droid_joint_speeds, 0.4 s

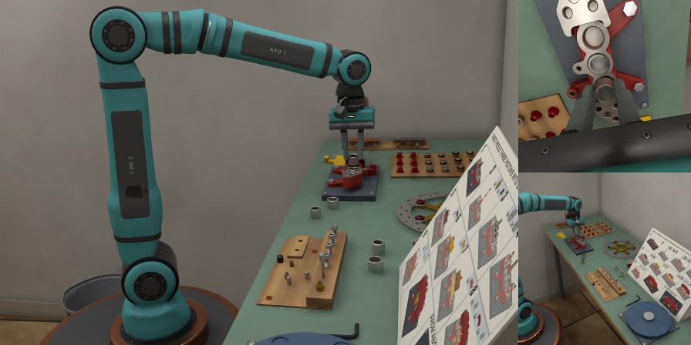R joints -19 -2 111 0 71 -64, 589 178 74, 0 0 -100, -99 13 0, 26. Camera 550 -1178 505, -15 94 -32, 99 12 -9

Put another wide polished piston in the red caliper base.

[0.00, 0.01, 0.05, 0.00, -0.06, 0.00, 1.00]
